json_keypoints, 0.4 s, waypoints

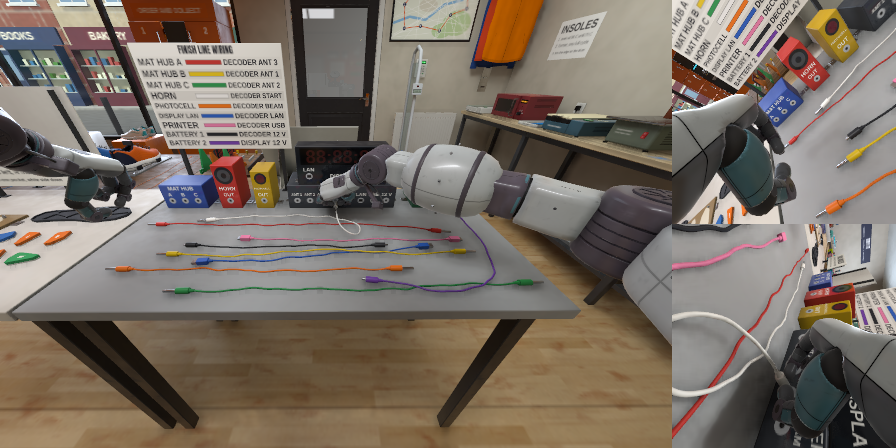R 962 1 32, 66 -2 -75, 3 100 -1, 1, tips 25 43 133, 27 74 135, 9 56 78. L 700 497 149, 10 26 -96, -100 1 -10, 5, tips 24 -40 133, 26 -77 135, 9 -54 93. Base. Head 0 33. Camera 268 0 397, 84 0 -55, 0 -100 0
{"right": {"points": [882.8, 3.8, 121.6, 961.9, -9.6, 31.6, 962.5, 11.7, 31.5], "thumb": [24.6, 43.1, 132.7], "index": [27.2, 73.5, 134.6], "middle": [8.8, 56.0, 78.2]}, "left": {"points": [688.6, 464.7, 264.6, 687.5, 496.6, 148.2, 712.7, 496.4, 150.7], "thumb": [24.2, -39.9, 133.0], "index": [26.3, -77.1, 135.3], "middle": [8.9, -53.9, 93.2]}, "base": [0.0, 0.0, 0.000], "head": [0.000, 0.577]}

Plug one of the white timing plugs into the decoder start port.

{"right": {"points": [882.8, 3.7, 121.3, 961.7, -12.4, 31.4, 962.5, 14.1, 31.2], "thumb": [24.5, 39.5, 132.7], "index": [26.1, 77.6, 134.6], "middle": [8.8, 54.5, 83.8]}, "left": {"points": [688.3, 464.6, 264.5, 687.0, 496.4, 148.1, 712.6, 496.3, 150.6], "thumb": [24.2, -39.3, 133.2], "index": [26.5, -76.8, 135.6], "middle": [8.9, -54.0, 93.3]}, "base": [-0.1, 0.0, 0.000]}
